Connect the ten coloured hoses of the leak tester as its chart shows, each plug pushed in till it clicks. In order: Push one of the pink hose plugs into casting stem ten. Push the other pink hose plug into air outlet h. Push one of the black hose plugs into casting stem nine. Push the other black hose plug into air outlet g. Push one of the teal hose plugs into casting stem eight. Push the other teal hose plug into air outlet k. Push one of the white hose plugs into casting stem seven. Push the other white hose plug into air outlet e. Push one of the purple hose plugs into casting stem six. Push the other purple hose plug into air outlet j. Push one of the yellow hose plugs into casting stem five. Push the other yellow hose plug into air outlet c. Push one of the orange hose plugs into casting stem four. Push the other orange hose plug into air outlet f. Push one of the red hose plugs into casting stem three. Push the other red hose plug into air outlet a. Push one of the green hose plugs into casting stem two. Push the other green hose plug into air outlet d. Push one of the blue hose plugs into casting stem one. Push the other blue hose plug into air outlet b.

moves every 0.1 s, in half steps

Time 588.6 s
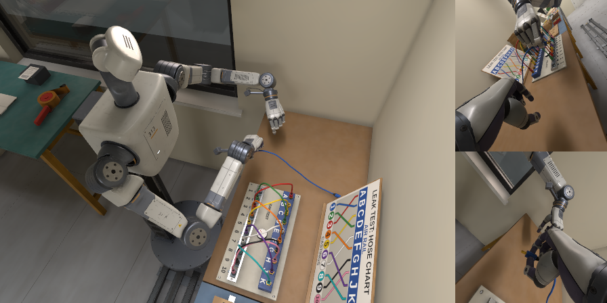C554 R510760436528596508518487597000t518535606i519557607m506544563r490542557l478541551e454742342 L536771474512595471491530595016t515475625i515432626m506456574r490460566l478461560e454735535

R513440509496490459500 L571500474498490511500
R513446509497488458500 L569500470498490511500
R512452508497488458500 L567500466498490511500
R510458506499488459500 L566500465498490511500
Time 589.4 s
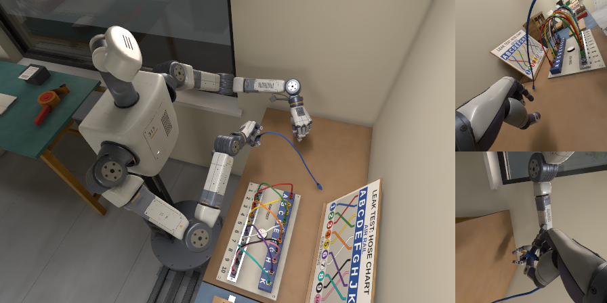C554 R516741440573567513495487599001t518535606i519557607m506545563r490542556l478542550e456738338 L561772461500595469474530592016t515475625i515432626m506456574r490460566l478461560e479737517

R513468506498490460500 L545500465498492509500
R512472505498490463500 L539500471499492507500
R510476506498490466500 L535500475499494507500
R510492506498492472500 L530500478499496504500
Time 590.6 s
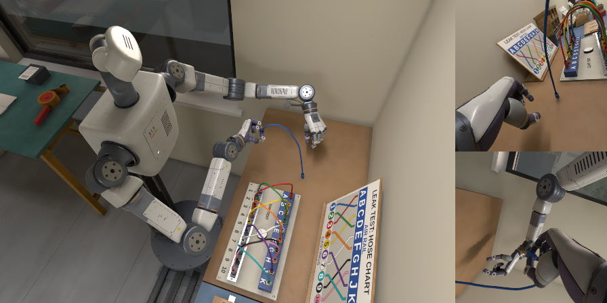C554 R521736442591537520481494598001t518535606i519557607m506545563r490542556l478542550e454739335 L572772452495594467466530589016t515475625i515432626m506456574r490460566l478461560e490735505

L504522477501500508500
L510544453501500514500
L511560433501500520500
L508562430503500518500
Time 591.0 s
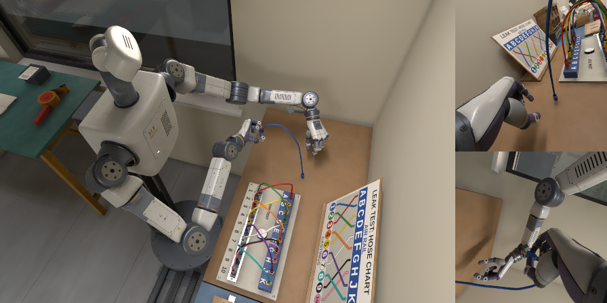C554 R520736442591537520481494598001t518535606i519557607m506545563r490542556l478542550e454739335 L573779444487594467464527589016t515475625i515432626m506456574r490460566l478461560e495734497

L496562435502500515500
L484558449
L472552462
L468542469
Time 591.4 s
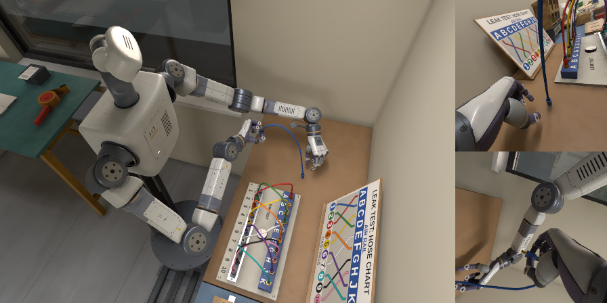C554 R521736442591537520481494598001t518535606i519557607m506545563r490542556l478542550e454739335 L572789434481593468462523590016t515475625i515432626m506456574r490460566l478461560e497736487

L468530472
L471518475
L475512480
L479508484
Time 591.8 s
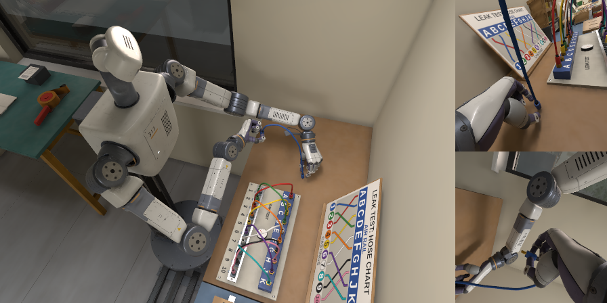C554 R521736442591537520481494598001t518535606i519557607m506545563r490542556l478542550e454739335 L566794429481593468462523590016t515475625i515432626m506456574r490460566l478461560e492741488

R500500500 L488504492
L495500496499500502500
L500500500e503496505
hold
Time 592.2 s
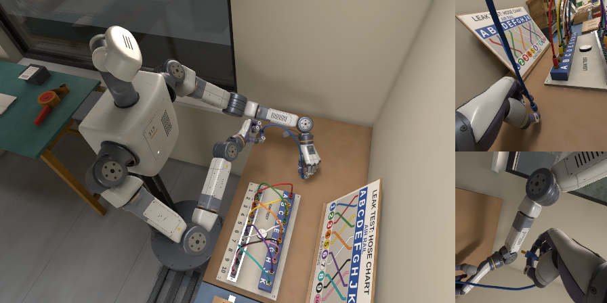C554 R521736442591537520481494598001t518535606i519557607m506545563r490542556l478542550e454739335 L564795427480593468462523590016t515475625i515432626m506456574r490460566l478461560e491742488

hold
hold
Lt500494500i500504500
L501498498t500493500i500506500
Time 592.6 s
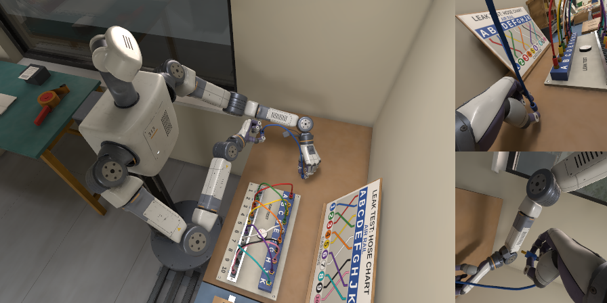C554 R521736442591537520481494598001t518535606i519557607m506545563r490542556l478542550e454739335 L564795427480593468462523590012t515472625i515433626m506456574r490460566l478461560e491741489

Lt500493500i500506500
Lt500494500i500506500
Lt500494500i501506500
Lt500494500i501506500
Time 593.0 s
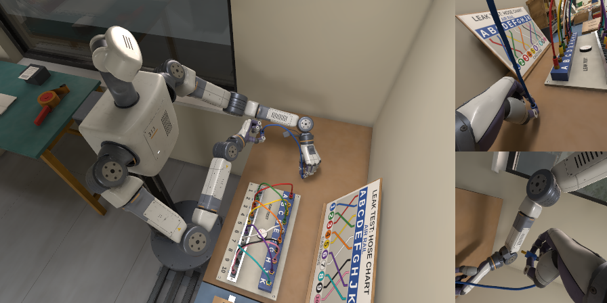C554 R521736442591537520481494598001t518535606i519557607m506545563r490542556l478542550e454739335 L564795427480593468462523590003t515466625i516439626m506456574r490460566l478461560e491741489

Lt500496498i500505498
Lt501490496i502511496m500500498r500500498l500500498
Lt502483493i503516493m500500497r500500497l501500497
Lt502482493i503516493m500500497
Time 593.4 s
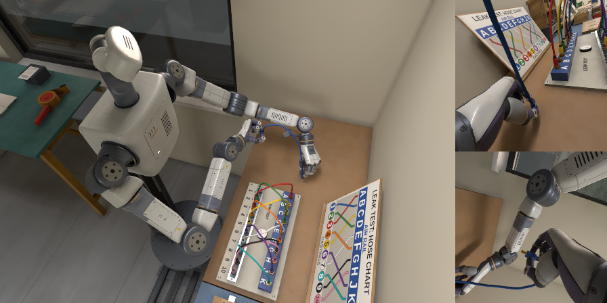C554 R521736442591537520481494598001t518535606i519557607m506545563r490542556l478542550e454739335 L564795427480593468462523590001t515465624i517441625m506456572r490460564l479461558e491741489

Li502516494m500500497r500500497l501499497
Lm500500497r500500497
Lm500500497l501500498
Li503517494m500500497r500500497l500500498
